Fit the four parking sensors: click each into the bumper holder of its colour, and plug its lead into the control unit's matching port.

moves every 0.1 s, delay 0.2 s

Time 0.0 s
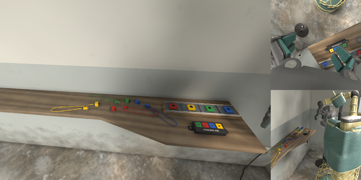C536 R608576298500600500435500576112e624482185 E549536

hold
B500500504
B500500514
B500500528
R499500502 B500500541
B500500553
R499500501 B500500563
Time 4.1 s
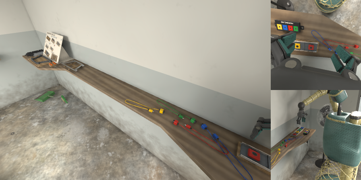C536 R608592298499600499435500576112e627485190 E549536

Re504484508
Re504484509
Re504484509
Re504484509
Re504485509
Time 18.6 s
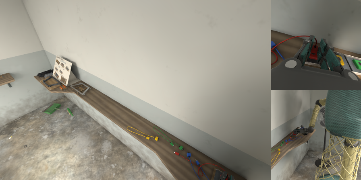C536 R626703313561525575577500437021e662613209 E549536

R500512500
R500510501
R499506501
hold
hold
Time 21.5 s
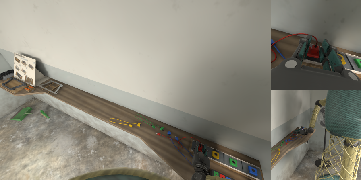C542 R599703346538525589592500460035e661612256 E533542

E420530
hold
hold
hold
hold
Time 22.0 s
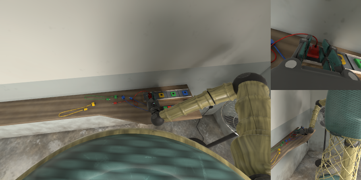C554 R525699383487525596599500513035e625608338 E502554

hold
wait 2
R500497493
R501492487
R500480489
R498469495499499499500
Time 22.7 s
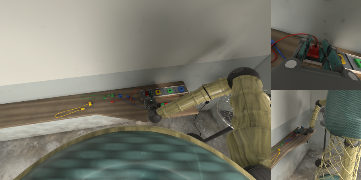C554 R522699384485525596599500515035e623608341 E501555

R496462498493494497500e513458502
R496459498488488494508
R496463497487482492500
R496471497488476491500e527434486
R496477497489473490500
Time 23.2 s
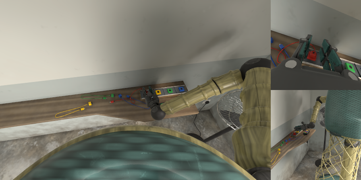C554 R521685380480532593598498521035e629591340 E501555

R496479497491472490500e517439484
R495480497493471489500e511444485
R494481497494470488500e500444490
R493481498496470488500e486438498
R491482499497471487500e474438504
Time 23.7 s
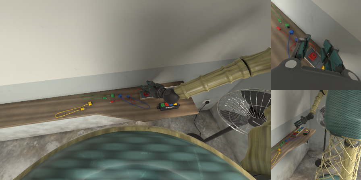C554 R518670378451553569577490563043e639559333 E501555

R487485500498471486500e464444509
R484489500499470487500e459452512
R483495501500470487500e455462515
R482500502501471487500
R481503502503471487500
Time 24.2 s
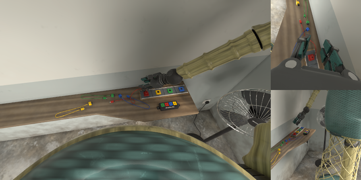C554 R513661377436570531525481595043e626530335 E501555

R482505502504471488500
R483506502505471488500
R484508502505472488500
R484509502506472489500
R484509502507472489500
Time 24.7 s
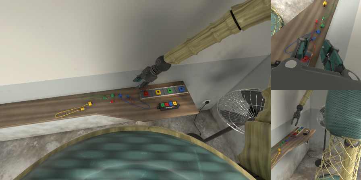C554 R503663378445583502468476592043e604521344 E501555

R485509503509472490500
R485509503510472490500
R486511503510472491500
R486511503511472492500
R486511503512473492500
